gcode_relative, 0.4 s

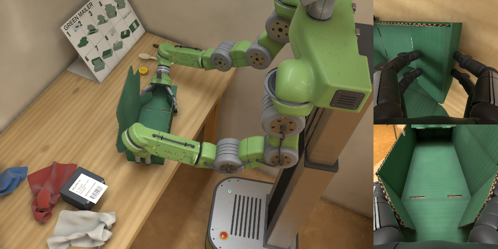R 528 -140 846, -4 90 -44, 100 4 1, 126, tips 19 -80 143, 18 86 139, -18 79 143, -18 -80 143. L 508 105 883, 3 -43 -90, -4 90 -44, 55, tips 18 37 146, 18 -34 146, -18 -33 146, -18 37 146. Base. Camera 232 900 2113, 10 -61 -79, -98 -19 2

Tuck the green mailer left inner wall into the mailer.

T1 M100 (thumb) -0.4 -1.2 -1.0
T1 M100 (index) 0.0 1.0 -0.6
T1 M100 (middle) 0.0 2.8 -1.5
T1 M100 (ring) 0.0 -1.9 -0.9
T2 G91 G1 X-1.3 Y3.0 Z-8.6 A7.1 B0.2 C0.1 S38.9
T2 M100 (thumb) 0.0 -4.6 -1.0
T2 M100 (index) 0.0 8.2 -1.3
T2 M100 (middle) 0.0 8.3 -1.0
T2 M100 (ring) 0.0 -7.0 -1.2
